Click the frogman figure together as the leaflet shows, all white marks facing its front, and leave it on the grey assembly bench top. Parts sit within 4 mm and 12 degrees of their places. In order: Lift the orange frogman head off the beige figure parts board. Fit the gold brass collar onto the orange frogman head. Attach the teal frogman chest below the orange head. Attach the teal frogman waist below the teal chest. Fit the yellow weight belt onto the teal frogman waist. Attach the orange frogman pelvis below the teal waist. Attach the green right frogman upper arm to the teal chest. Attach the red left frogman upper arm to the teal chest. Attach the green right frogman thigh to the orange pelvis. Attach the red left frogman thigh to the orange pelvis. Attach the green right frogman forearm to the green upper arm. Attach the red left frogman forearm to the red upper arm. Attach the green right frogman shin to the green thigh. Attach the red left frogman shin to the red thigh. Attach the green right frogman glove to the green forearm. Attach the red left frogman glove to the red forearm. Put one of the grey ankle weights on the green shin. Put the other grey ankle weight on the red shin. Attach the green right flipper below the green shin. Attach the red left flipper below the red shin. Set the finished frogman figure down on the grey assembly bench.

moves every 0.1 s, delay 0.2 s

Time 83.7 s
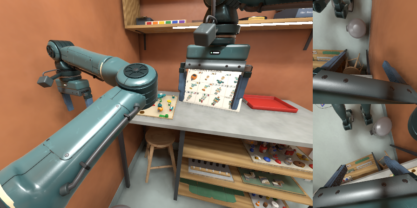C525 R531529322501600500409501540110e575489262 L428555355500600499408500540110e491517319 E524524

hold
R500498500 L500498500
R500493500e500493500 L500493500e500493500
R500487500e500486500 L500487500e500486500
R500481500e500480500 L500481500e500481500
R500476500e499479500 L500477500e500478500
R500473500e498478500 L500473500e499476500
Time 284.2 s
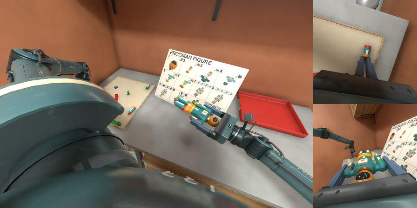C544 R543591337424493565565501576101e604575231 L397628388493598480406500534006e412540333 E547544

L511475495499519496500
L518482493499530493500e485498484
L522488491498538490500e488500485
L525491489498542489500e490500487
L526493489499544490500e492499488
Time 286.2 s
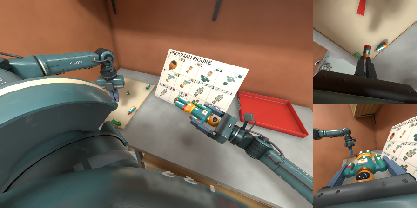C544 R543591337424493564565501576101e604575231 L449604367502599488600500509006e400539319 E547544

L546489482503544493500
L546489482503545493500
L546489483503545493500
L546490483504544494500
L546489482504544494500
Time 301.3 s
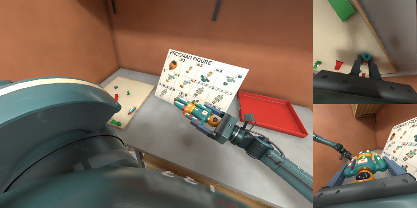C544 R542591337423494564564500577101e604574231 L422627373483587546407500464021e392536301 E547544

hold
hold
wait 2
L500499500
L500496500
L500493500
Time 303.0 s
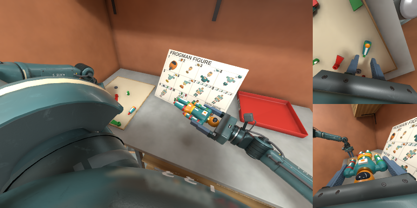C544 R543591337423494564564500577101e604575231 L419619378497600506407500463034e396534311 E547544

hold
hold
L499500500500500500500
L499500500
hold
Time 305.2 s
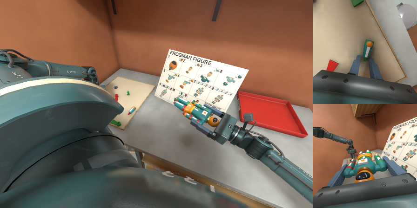C544 R543591337423494564564500577101e604575231 L419629380505599488407500463025e403537323 E547544

hold
hold
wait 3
L500495500
L501488500
L505478499e493501490
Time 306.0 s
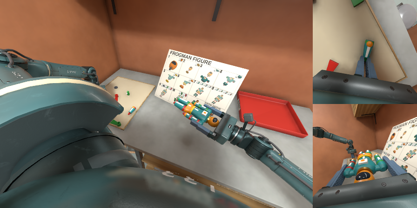C544 R542591337423494564564500577101e604575231 L419629380505599488407500463006e403537323 E547544

L511470499501499500500e492499487
L527469498501496501500
L543472496501493502500
L554477495502492502500
L559479495502491502500
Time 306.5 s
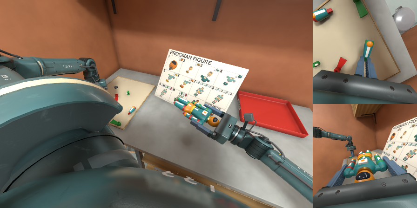C544 R543591337423494564564500577101e604574231 L424617380505599489408500461006e401536319 E547544

L561479495502490502500
L562479495502490501500
L562479495503490501500
L562479495503490501500
L562478495503490502500
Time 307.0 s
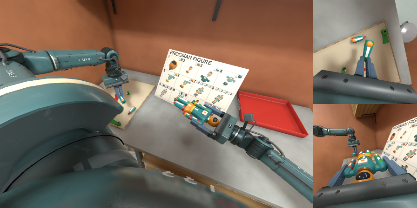C544 R542591337423494564564500577101e604574231 L455605378502600494416499446006e405536326 E547544

L561479495502490502500
L560479495503490501500
L560480495503491501500
Re500500501 L557482494503492501500e543499525
L551487492502492500500e540497520
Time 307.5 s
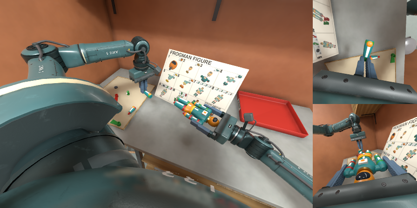C544 R542591337423494564564500577101e604574231 L488594375500600499427500432006e421539341 E547544

L538495488502494500500e530499513
L525504486e520501508
L513506489
L507505493
hold
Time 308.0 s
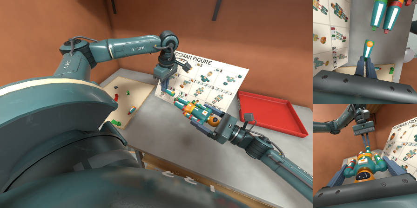C544 R542591337423494564564500577101e604574231 L512589370499600503435501424006e440539351 E547544

hold
L500500499
hold
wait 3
L500500498500499499500
L500500497
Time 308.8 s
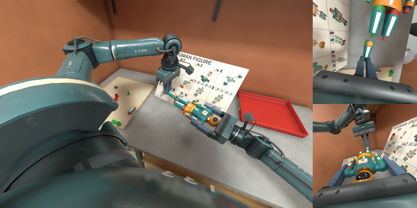C544 R543591337423494564564500577101e604574231 L514590368499600503435502424006e441540351 E547544

L501500497
L502500497
L503501497
L504501497
L504500497
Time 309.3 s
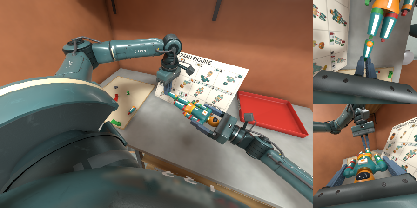C544 R542591337423494564564500577101e604574231 L514590367500600503436502423006e441540351 E547544

L504500496
L503500497
hold
hold
hold
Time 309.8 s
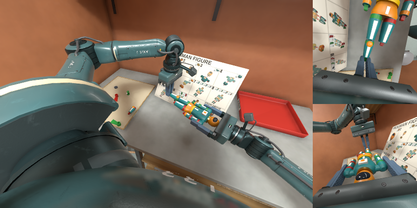C544 R543591337423494564564500577101e604574231 L516591365500600503436502423006e442540352 E547544

R497499502 L503500497499500499500
R495499505 L506500495
R491498507500499500500 L508500493498501498500
R488498508500498500500 L510501490497501497500
R485497509 L511501488497502496500
R484496509 L512500488497502496500
R484496509 L512499488
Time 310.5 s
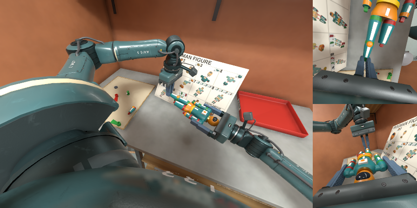C544 R543592338423494563563500577101e603574232 L516591365500600503437502422007e443540352 E547544

R485496508 L512499488
R488496505 L509499490
R492496502500500500500 L506499492497502497500
R495497500500501500500 L503499496498502499500
R499498498 L500499499499502500500
R500499499500501501500 L499499500500501500500
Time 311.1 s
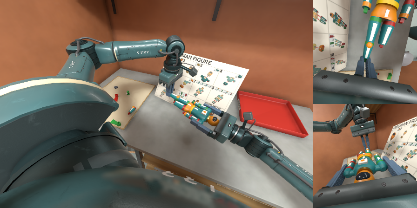C544 R542591338423494563563500577101e603574232 L517591365500600503437502423006e443540352 E547544

L498499502
R501500499 L498499502
R502500499
hold
hold
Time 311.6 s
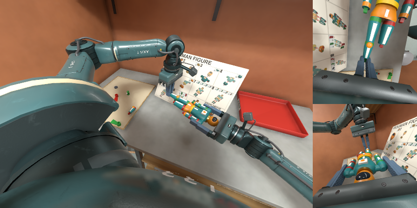C544 R542591337423494564564500577101e604575231 L516591365500600502435502424006e442540352 E547544

L498500501500500500513
hold
L499500501
R500499499501500500500
L500498501
L498495502
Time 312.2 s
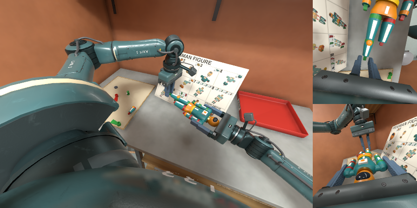C544 R543591337424494564564500577101e604575231 L516591365500600502436502424019e442540352 E547544

L494491504501498500500
L488487506501496500500
L480491506500488499500
L470501504501476498500
L461513501501466498500
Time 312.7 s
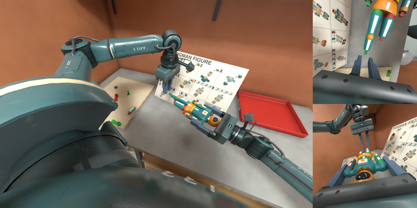C544 R543591337424494564564500577101e604575231 L513587367500600503438502422019e440539351 E547544

L456521499502458497500
L454525498501454496500
L454525498501453496500
L454526498501453496500
L453526497501452495500e464494466
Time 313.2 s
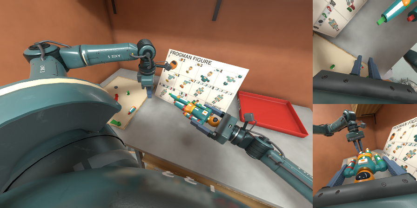C544 R543591337424494564564500577101e604575231 L491595367503600506505506400019e420539341 E547544

L454526497500454494500e469495466
L457527498500456494500e473495467
L465527498500464495500
L477528498500477497500
L488524499500488499500
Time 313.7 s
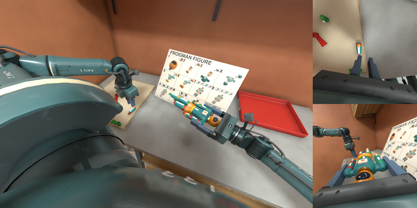C544 R543591337424494564564499576101e604575231 L469608366506599511573503432019e403536323 E547544

L496516500
L499508500
L500503500500500500500
hold
hold
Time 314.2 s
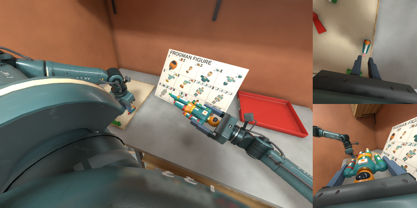C544 R543591337424494564564500576101e604575231 L462619366507599512587500450019e401535321 E547544

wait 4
L500502501
L499506501
L499512501
L499516501500501500500
L499517501
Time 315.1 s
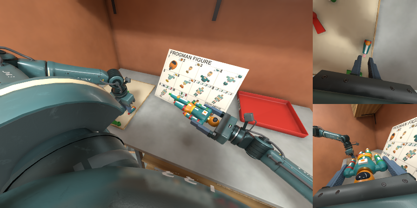C544 R543591337424494564564500577101e604575231 L462620366507599512587500450019e402535321 E547544

L500515500
L500511500
L500507500
L500504500
hold
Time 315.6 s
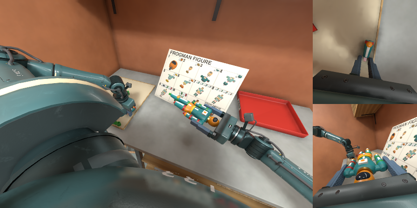C544 R543591337424494564564500577101e604575231 L462628366507599512586500450019e404536324 E547544

hold
L500500500500500500480
hold
hold
hold
hold
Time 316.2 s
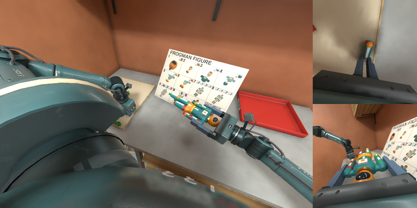C544 R543591337424494564564500576101e604575231 L462629366507599512586500450007e404536325 E547544

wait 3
L500495500
L500488500
L503477499500503501500
L507467499500509501500e494501492
L517465499500522503500
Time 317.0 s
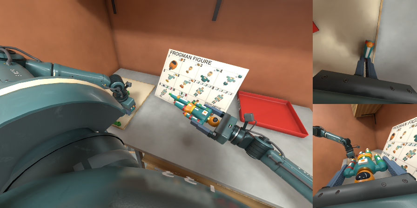C544 R543591337424494564564500577101e604575231 L462625366507599512586500449006e404536324 E547544

L526467499500533504500
L534470498500542506500
L536470498500546506500
L537471498499547505500
L537472498499547505500
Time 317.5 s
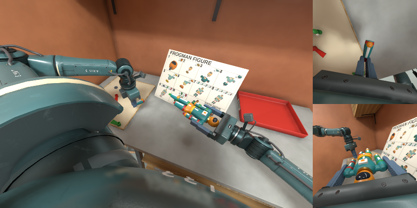C544 R543591337424494564564500576101e604575231 L474608366504599509547506412006e406537326 E547544

L537471498499547504500
L537471497499547504500
L535475496498543503500
L534481496498537503500
L529492494499525502500
